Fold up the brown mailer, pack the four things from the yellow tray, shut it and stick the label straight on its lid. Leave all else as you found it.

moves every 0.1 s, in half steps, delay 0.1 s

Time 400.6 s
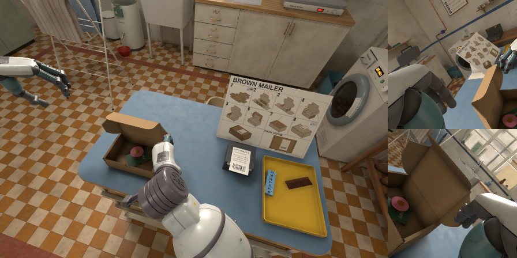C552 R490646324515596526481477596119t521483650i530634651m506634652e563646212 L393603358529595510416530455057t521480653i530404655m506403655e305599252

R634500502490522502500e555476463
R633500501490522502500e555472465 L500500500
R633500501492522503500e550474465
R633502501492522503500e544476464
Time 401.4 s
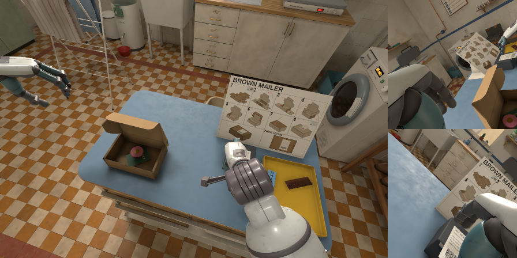C552 R545647324513599509513489599119t521483650i530634651m506634652e583637197 L393603358529595510416530455057t521480653i530404655m506403655e305599252

R623550499492520503500
R620552500492520503500
R614548499495518502500
R600544500496516500500
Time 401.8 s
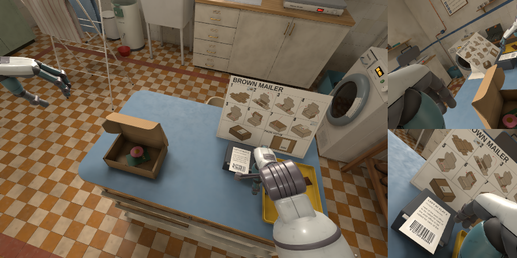C552 R571657323511599501528496596119t521483650i530634651m506634652e587635190 L393603358529595510416530455057t521480653i530404655m506403655e305599252

R585536500496514500500e513490490
R563528501497510501500
R532514501
R508504501
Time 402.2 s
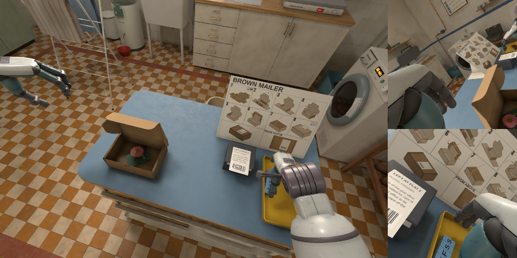C552 R589664323510599497537499593119t521483650i530634651m506634652e590634188 L394603358528595510416530455057t521480653i530404655m506403655e305599252

hold
hold
hold
R498526499
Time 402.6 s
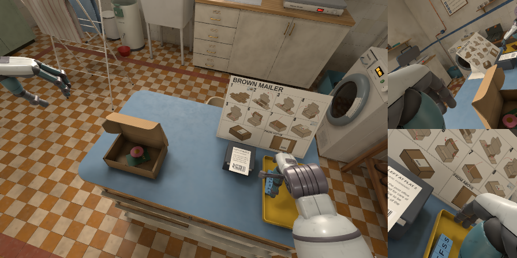C552 R590665323510599497537499593119t521483650i530634651m506634652e590634188 L393602358529595510416530455057t521480653i530404655m506403655e305599252

R498550499
R498560499
R500546500
R500528500
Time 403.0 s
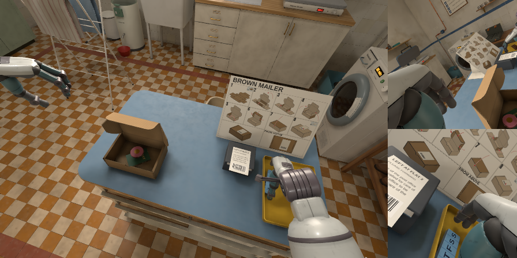C552 R590673323510599497537499593119t521483650i530634651m506634652e588636187 L394603358528595510416530455057t521480653i530404655m506403655e305599252

hold
R500500500
hold
Rt500501501i500497502m500498501
Rt500504502i500494502m500495502
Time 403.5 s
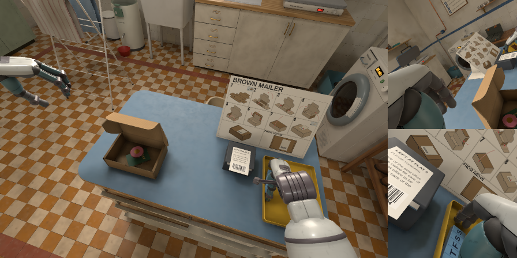C552 R590676323510599497537499593119t521483650i530634651m506634652e587638186 L393602358529595510416530455057t521480653i530404655m506403655e305599252

Ri500494502
Rt500504502m500496501
Rt500503501i500498501m500496500
Rt500503501i500495501m500494500
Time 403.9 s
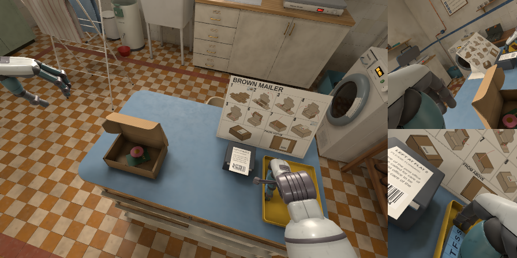C552 R590676323510599497537499593119t521486652i530628654m506630654e587638186 L393603358529595510416530455057t521480653i530404655m506403655e305599252

Ri500492501m500494501
Rt500504501i500494500m500494500
Rt500508501i500495500m500495500
Ri500495500m500495500
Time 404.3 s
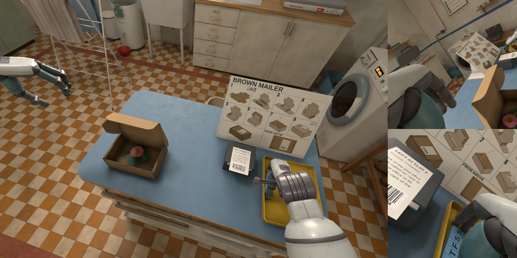C552 R590676323510599498537499593112t521490653i530621655m506622655e587638186 L393602358529595510416530455057t521480653i530404655m506403655e305599252

Rt500501500i500498500m500499500
Rt500504501i500496501m500498500
Rt500510502i500493501m500497500
Rt501514503i500491502m500496501
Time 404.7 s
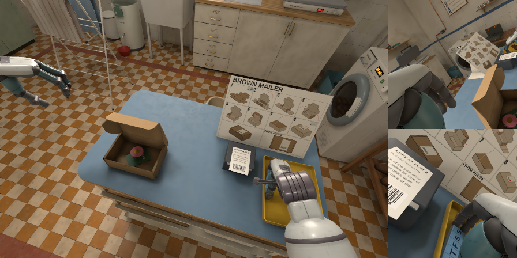C552 R590676323510599498537498593108t521492653i530620654m506620654e587638186 L393603358529595510416530455057t521480653i530404655m506403655e305599252

R500502500500500500500m500496500
Ri500490501m500494500
Rt500513502i500490501
hold
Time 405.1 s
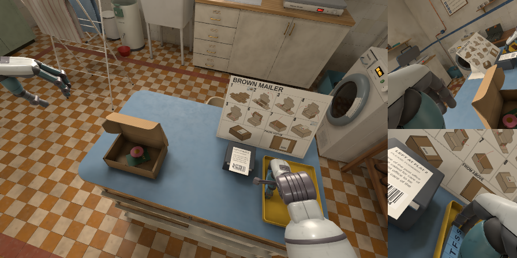C552 R590676323510599498537498593106t521493653i530619654m506619654e587638186 L393602358529595510416530455057t521480653i530404655m506403655e305599252

hold
R503496499
R503490499
R504480500
R503472499
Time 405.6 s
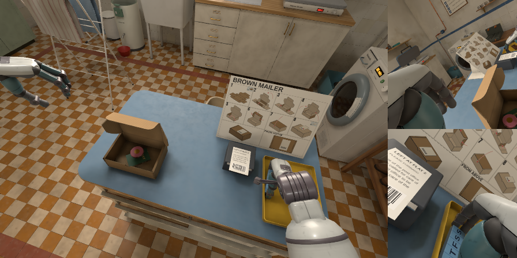C552 R590675323510599498537498593106t521493653i530619654m506619654e588637186 L394603358529595510416530455057t521480653i530404655m506403655e305599252

R503462499
R500454496
R495438482
R483426473
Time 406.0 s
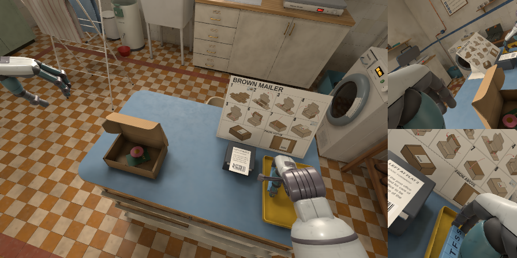C552 R590667322510599498537498593106t521493653i530619654m506619654e589635187 L393603358529595510416530455057t521480653i530404655m506403655e305599252

R454424471501492498500e519478491
R418436478502482496500e512484498
R387458488502476496500
R374476498502474496500
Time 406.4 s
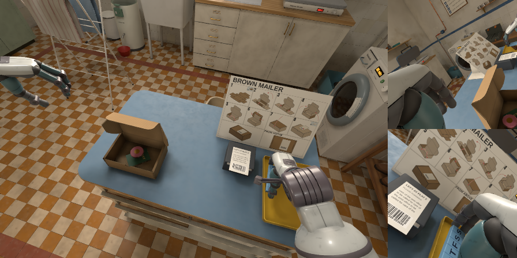C552 R578652317512599500529496595106t521493653i530619654m506619654e593631185 L394602358529595510416530455057t521480653i530404655m506403655e305599252

R368488504502470496500
R367490506502470494500
R369494506502470494500
R368496508502470496500e468514543
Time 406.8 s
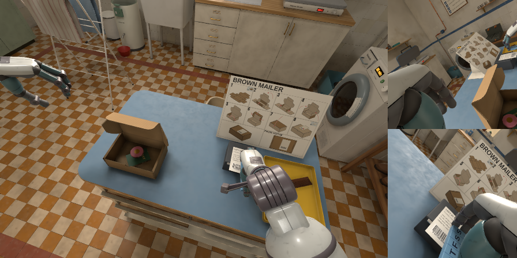C552 R551650318516599505509493599106t521493653i530619654m506619654e588635190 L394603358528595510416530455057t521480653i530404655m506403655e305599252

R370498509502470496500e468514545
R370500509502470494500e462516547
R370502509504470495500e458518547
R369498511503470497500
